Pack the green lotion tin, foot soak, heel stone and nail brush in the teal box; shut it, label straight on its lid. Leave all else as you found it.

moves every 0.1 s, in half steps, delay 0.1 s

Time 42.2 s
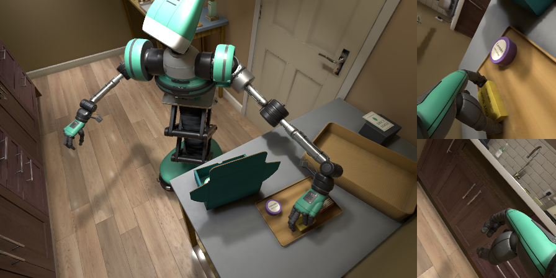C550 R323724437478595477450469419028t515526625i524568625m506568625r490540566l478539559e379679545 L585704326514593466589504546083t515502625i524404626m507403625r490460566l479461559e571663427

Lt500500501i500498500m500498500
Lt500495502i500499501m500499500r500500497l500499498
L500490500t500493501i499501501m500501500l501500497
L500474500t500492500i499504500m500503500r500500497l501499497
L499448509t500494500r500500497l501499498
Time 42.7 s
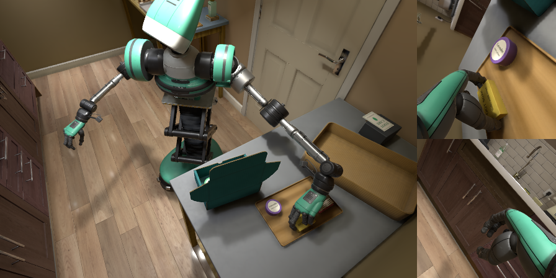C550 R323724437478595477450469419028t515526625i524568625m506568625r490540566l478539559e379679545 L585703326514593466589504546076t515497626i524406626m507406626r491460563l479461557e571663427

L499424525i500504500m499504500l500500498
L496406540501498498500t500493500i500504500m499505500r499500497l500500498
L494398552l500500498
L489396559i500504500r500499497l500499498e547482550
L488398565500500500500
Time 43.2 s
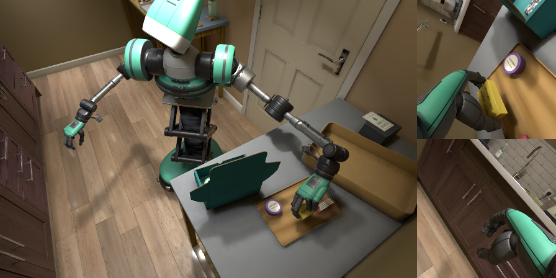C550 R323724437478595477450469419028t515526625i524568625m506568625r490540566l478539559e379679545 L584685333516593466588502547074t515497625i523408626m506407626r490460559l479460554e578662434

L484400568500502500500t499491500i500505500m500505499r500499498l500499498
L482402571
L476404574500504500500
L469410577500504500500r500499499
L458422580499508502500
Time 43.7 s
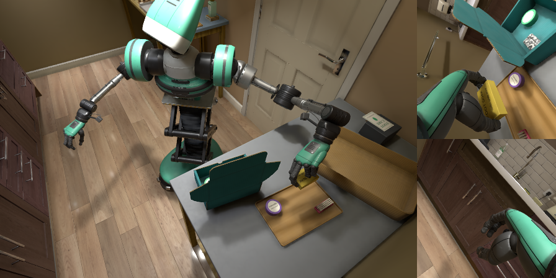C550 R323724437478595477450469419028t515526625i524568625m506568625r490540566l478539559e379680545 L580661350516592465589502546074t515497625i524409625m506408625r490459557l478459551e588655446

L446436584499510502500
L433456583501512503500
L419480579500514504500
L410510567501516506500
L405536552502514504500
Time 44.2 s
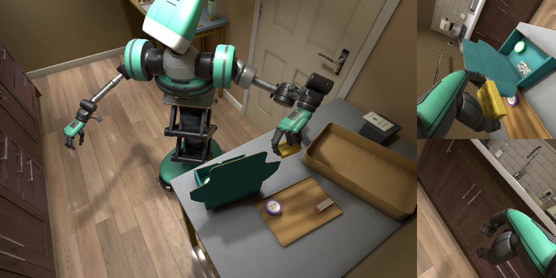C550 R323724437478595477450469419028t515526625i524568625m506568625r490540566l478539559e379680545 L565647370513592463592503539074t514497625i524409625m506408625r490458556l478459551e589660452

L402556534502510504500
L405570517502506504500
L409578503
L414584494502502501500
L420586488502500501500
